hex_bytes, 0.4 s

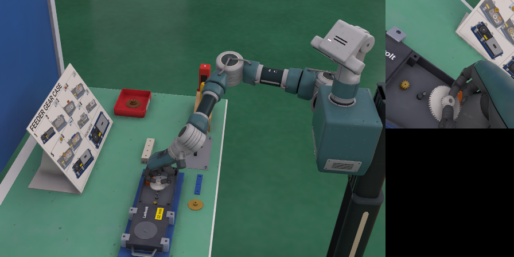R -82 1177 1241, 0 100 0, -99 0 11, 6, tips 17 32 107, 18 60 108, 7 45 63, -10 42 56, -22 42 51. Base. Camera 1236, 2 60 80, 100 -3 0

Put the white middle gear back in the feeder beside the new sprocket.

7F87F4847800800800FFF800800800800800800800800800800800800800800800800800800
